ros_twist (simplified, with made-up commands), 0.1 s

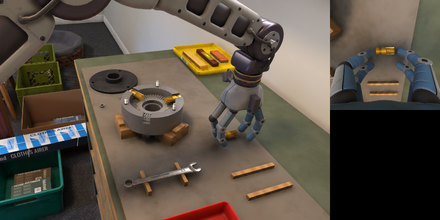R 992 80 39, -1 0 -100, 100 0 -1, 55, tips 18 -36 146, 18 36 147, -18 35 147, -18 -35 147. Base. Camera 617 -377 483, 31 77 -56, 94 -35 4

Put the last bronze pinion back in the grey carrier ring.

twist: {linear: {x: 0.000, y: -0.002, z: -0.033}, angular: {x: 0.00, y: -0.01, z: -0.03}}
gripper: {position: 0.051}
thumb: {thumb_x: 0.000, thumb_y: 0.030, thumb_z: 0.001}
index: {index_x: 0.000, index_y: -0.038, index_z: 0.003}
middle: {middle_x: 0.000, middle_y: -0.029, middle_z: -0.001}
ring: {ring_x: 0.000, ring_y: 0.030, ring_z: -0.002}
cmd_vel: {linear: {x: 0.000, y: 0.000}, angular: {z: 0.00}}
